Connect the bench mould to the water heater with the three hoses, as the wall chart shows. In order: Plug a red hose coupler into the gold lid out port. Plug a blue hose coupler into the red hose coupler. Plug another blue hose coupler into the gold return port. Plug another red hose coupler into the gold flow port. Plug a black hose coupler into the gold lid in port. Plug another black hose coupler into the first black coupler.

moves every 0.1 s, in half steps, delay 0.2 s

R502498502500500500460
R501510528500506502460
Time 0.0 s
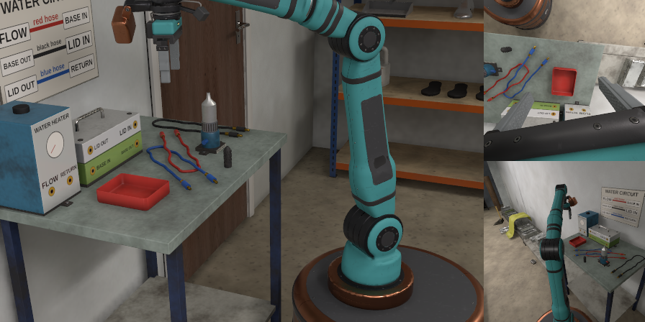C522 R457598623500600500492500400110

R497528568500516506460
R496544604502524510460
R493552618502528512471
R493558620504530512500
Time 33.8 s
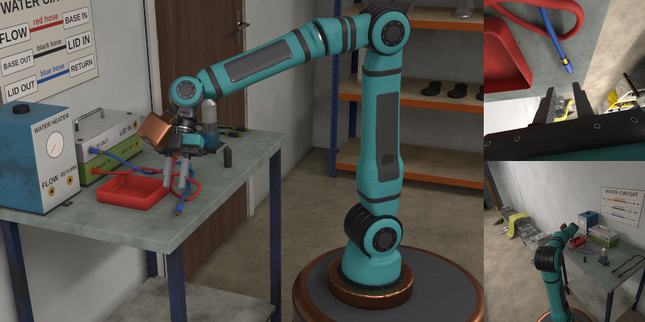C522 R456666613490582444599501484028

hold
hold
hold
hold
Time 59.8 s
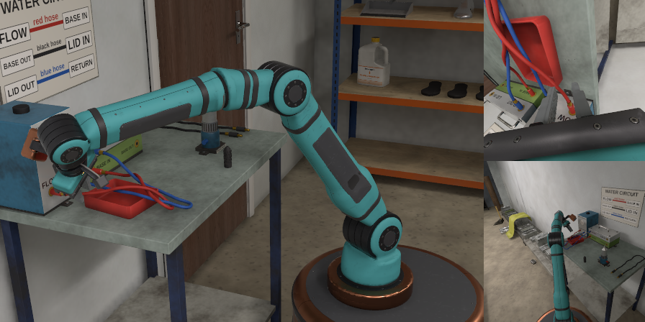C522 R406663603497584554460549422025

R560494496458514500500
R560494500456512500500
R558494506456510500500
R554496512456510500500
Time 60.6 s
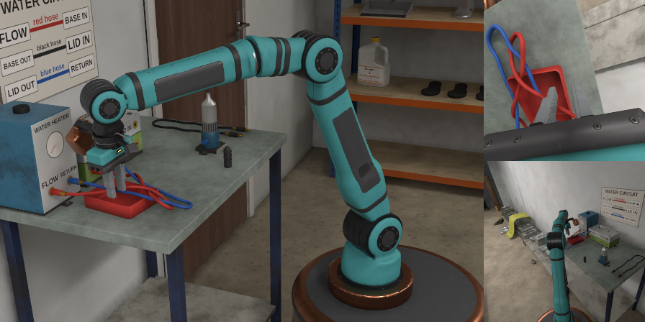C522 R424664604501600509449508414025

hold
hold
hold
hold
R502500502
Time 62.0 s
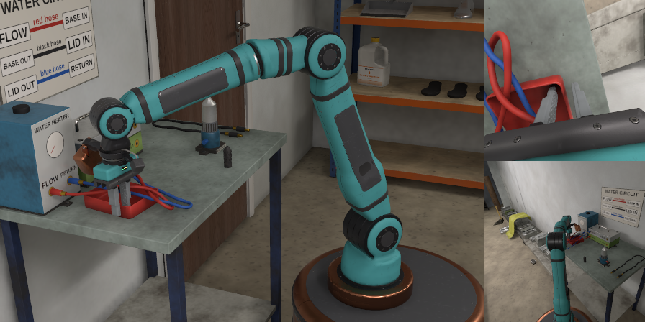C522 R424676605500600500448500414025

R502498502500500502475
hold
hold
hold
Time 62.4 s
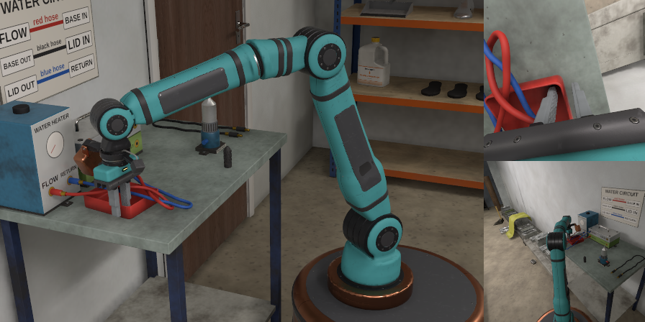C522 R424677605500600500448500414017

R506496508
R511494522
R519494535
R520496541500502500500
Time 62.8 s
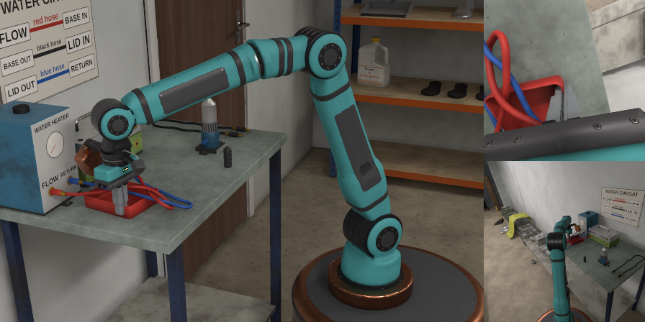C522 R425677606500600500448500414002

R519498535
R511498522
hold
hold
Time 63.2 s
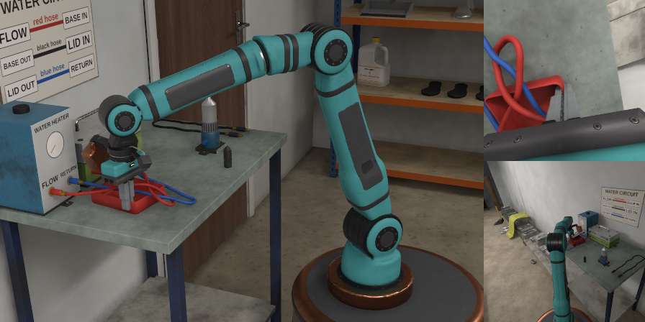C522 R427677612500600500448500415002

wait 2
R516496499
R528496493
R540496490500500498500
R538496492
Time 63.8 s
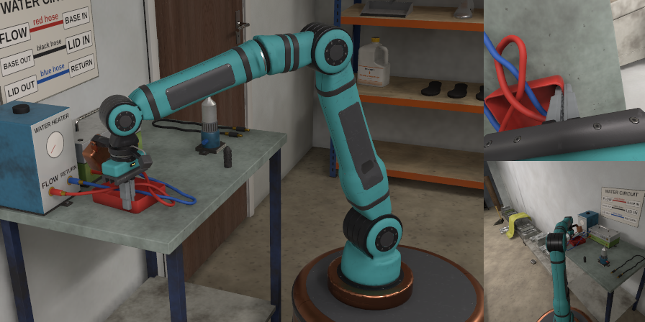C522 R428677612500600500448500415002

R518496499
R494496508500498500500
R475498513500496500500
R473496513
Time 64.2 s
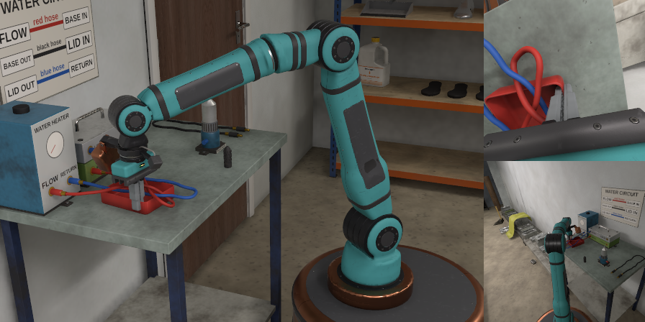C522 R433677610500600500448500415002

R482496509
hold
hold
hold
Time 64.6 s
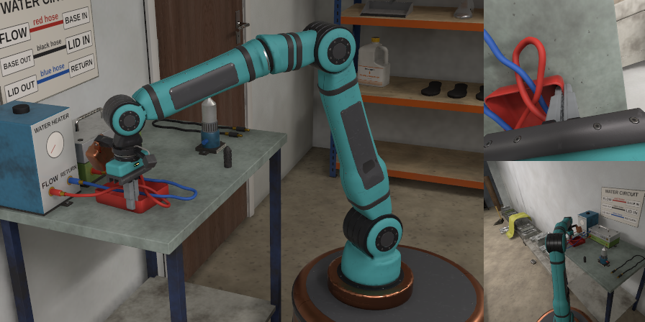C522 R429677612500600500449500414002

R502496502500500500500
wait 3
R502496502500500500514
hold
R502494502
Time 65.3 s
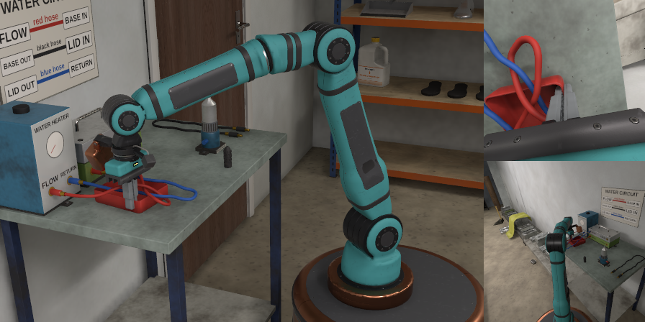C522 R429677612500600500448500414016

R504460498500496498500
R506414496500496498508
R510380498500510500500
R514372509500526502505
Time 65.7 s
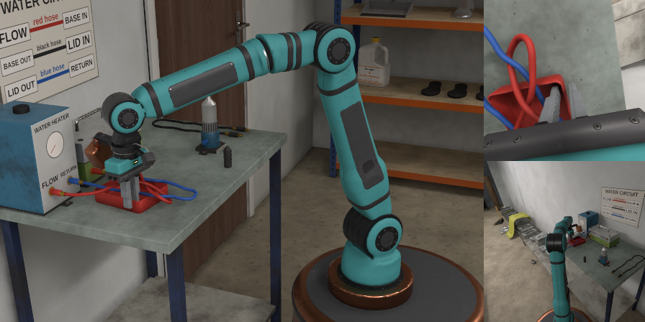C522 R429671612500600500449500414024

R519386525502540504500
R524402541504544504503
R530416557504546504500
R535428569504546502500
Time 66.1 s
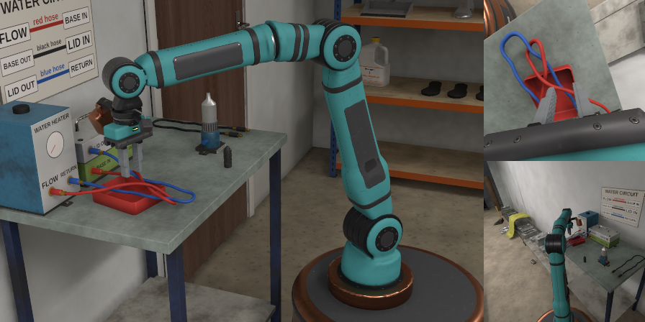C522 R431653614499600501436500423032

R539436578504546502500
R543444584506546502500
R546450590506546502500
R548454596506546502503
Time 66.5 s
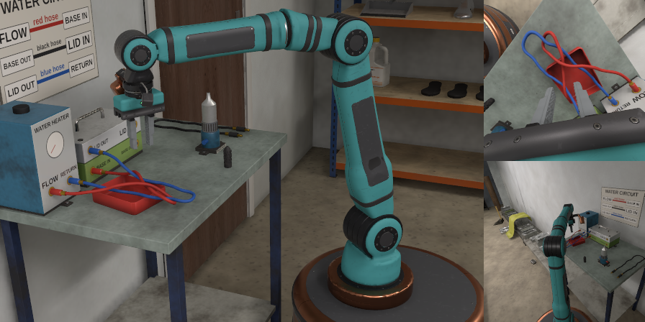C522 R438639628497600504415500448032

R550458598506546502500
R550462602506546500500
R552466604506546500500
R552470606506546500500
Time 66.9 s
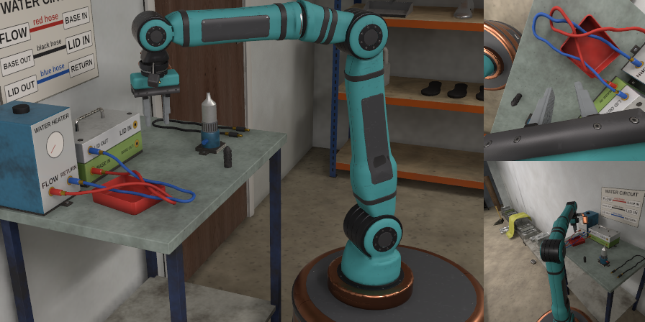C522 R445633643497600507404500471035

R552472606506544500500
R552478604508544498500
R552480606508546498500
R550486606508546498500
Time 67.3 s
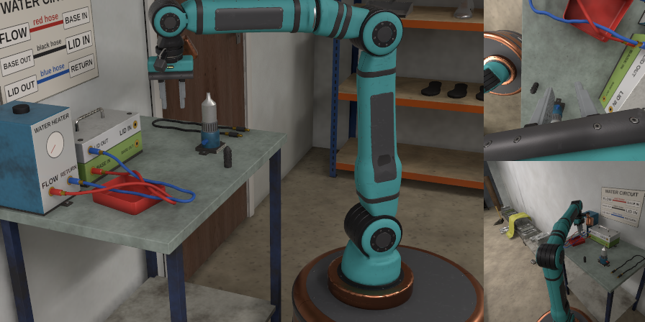C522 R455627663500599511400500502035

R550490608506546498500
R550494606506546498500
R550498606506546498500
R550500606506546496500
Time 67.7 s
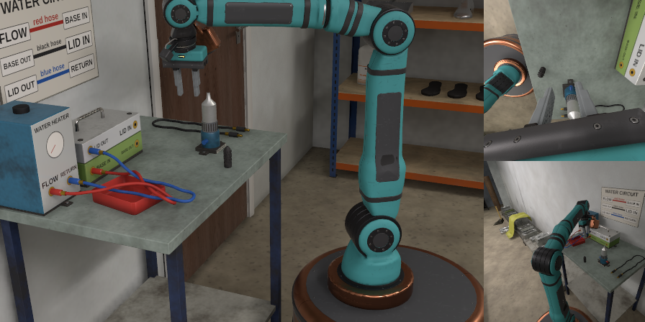C522 R464626682505599514405500530035

R550504608506546496500
R550508608506546496500
R550512608506546496500
R550516608506544496500
